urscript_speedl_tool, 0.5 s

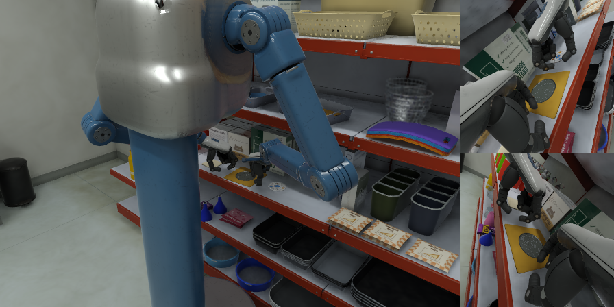R 113 781 1467, -3 99 16, -18 -16 97, 15, tips 25 41 155, 24 92 157, 9 62 105, -14 57 94, -30 56 85. L -37 780 1573, 17 99 0, -98 17 -12, 15, tips 24 -41 155, 25 -93 157, 9 -61 105, -14 -57 94, -30 -56 85. Camera 809, 0 40 92, 100 1 0

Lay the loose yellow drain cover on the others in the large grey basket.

speedl(in_tool([-0.002, 0.021, 0.055, 0.00, 0.00, 0.01]), a=5) # right
rq_move(227) # right
set_thumb([0.000, 0.000, 0.000]) # right
set_index([0.000, 0.000, 0.000]) # right
set_middle([0.000, 0.000, 0.000]) # right
set_ring([0.000, 0.000, 0.000]) # right
set_little([0.000, 0.000, 0.000]) # right
speedl(in_tool([-0.011, -0.031, 0.062, 0.00, 0.00, 0.00]), a=5) # left
rq_move(227) # left
set_thumb([0.000, 0.000, 0.000]) # left
set_index([0.000, 0.000, 0.000]) # left
set_middle([0.000, 0.000, 0.000]) # left
set_ring([0.000, 0.000, 0.000]) # left
set_little([0.000, 0.000, 0.000]) # left
